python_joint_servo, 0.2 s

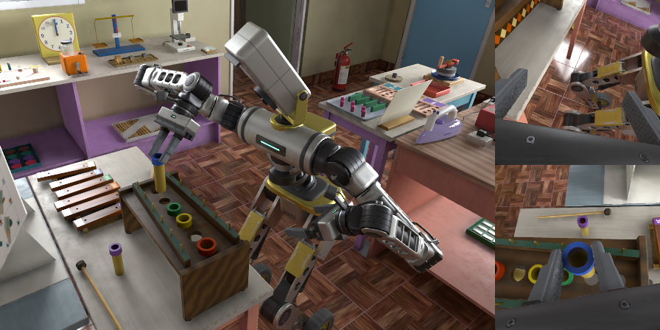R joints 122 39 -81 120 -98 92 77, 437 -105 1067, 71 5 -71, 7 -100 0, 33. L joints -9 57 41 131 -47 97 -42, 244 239 948, -1 -85 -52, -100 -1 3, 110. Torso joints 264. Base. Camera 921 652 1599, -62 -57 -53, -69 72 4
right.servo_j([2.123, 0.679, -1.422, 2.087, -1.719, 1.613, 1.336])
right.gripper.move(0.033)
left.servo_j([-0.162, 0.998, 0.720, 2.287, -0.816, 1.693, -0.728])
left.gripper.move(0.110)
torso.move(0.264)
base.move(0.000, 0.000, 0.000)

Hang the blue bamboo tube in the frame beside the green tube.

right.servo_j([2.117, 0.669, -1.485, 2.173, -1.764, 1.637, 1.499])
right.gripper.move(0.023)
left.servo_j([-0.164, 0.995, 0.719, 2.287, -0.819, 1.693, -0.730])
torso.move(0.265)
